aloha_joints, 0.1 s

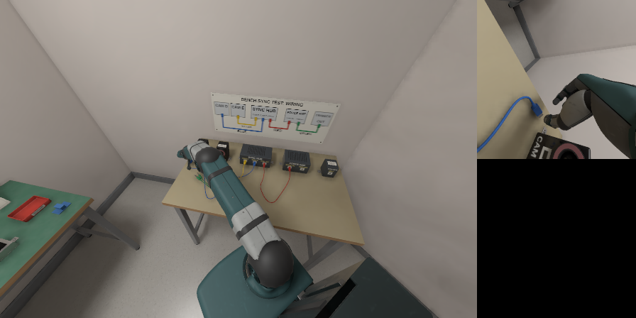R joints -1 70 58 3 -50, 852 -3 56, 37 -46 -81, 78 63 0, 15, tips 15 26 125, 15 68 125, 7 44 74. Torso joints 635. Base. Head -32 44. Camera 9 129 810, 60 -38 -70, -54 -84 0
[-0.017, 1.218, 1.008, 0.049, -0.880, 0.16, 0.015, 0.026, 0.125, 0.015, 0.068, 0.125, 0.007, 0.044, 0.074, 0.635, 0.000, 0.000, 0.000, -0.565, 0.776]

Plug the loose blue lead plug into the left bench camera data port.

[-0.017, 1.218, 1.023, 0.018, -0.902, 0.16, 0.015, 0.025, 0.125, 0.015, 0.069, 0.125, 0.007, 0.043, 0.074, 0.635, 0.000, 0.000, 0.000, -0.565, 0.775]
